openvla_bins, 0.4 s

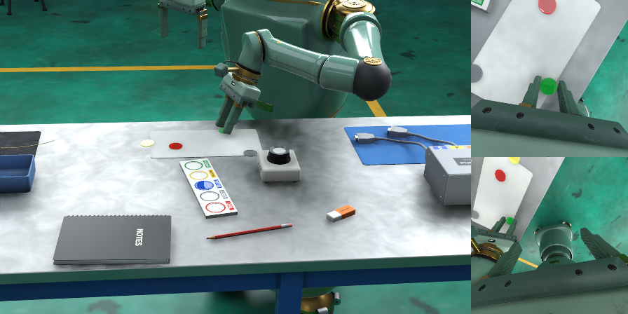R -130 -292 1923, -3 88 47, -78 -31 55, 110. L -27 -77 1913, -39 88 26, -43 -43 80, 31. Camera 839, 3 -88 -46

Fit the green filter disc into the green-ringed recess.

128 128 128 128 128 128 255 124 116 106 128 128 128 66
